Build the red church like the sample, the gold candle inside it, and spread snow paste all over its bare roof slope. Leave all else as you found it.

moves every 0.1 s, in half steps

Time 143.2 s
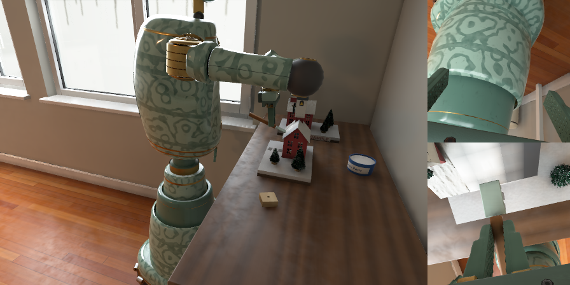C525 R557591488511599497465501406013e555532419 L490676576495582443600500491110e443580594

R507502517
R504502512
R500502500501500502500
R494502489
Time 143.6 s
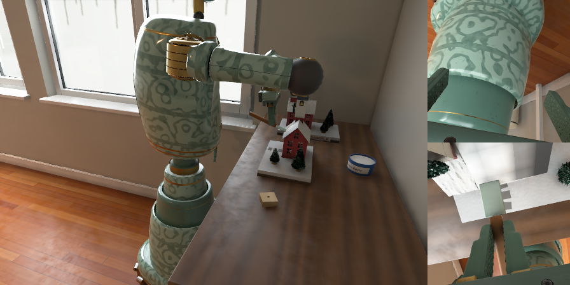C525 R557591490511599497465501406013e556533421 L490676576495582443600500491110e443580594

R493502483
R494502485
R494502489
R496502493
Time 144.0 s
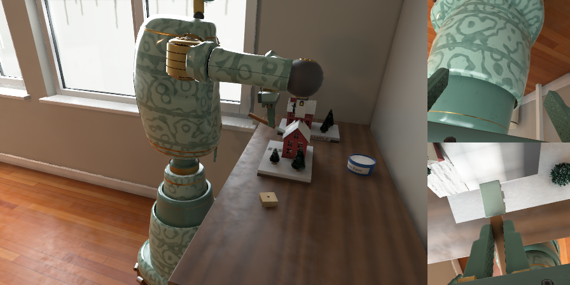C525 R556591488511599497465501406013e555533418 L490676576495582443600500491110e443580594

hold
hold
hold
R492480497
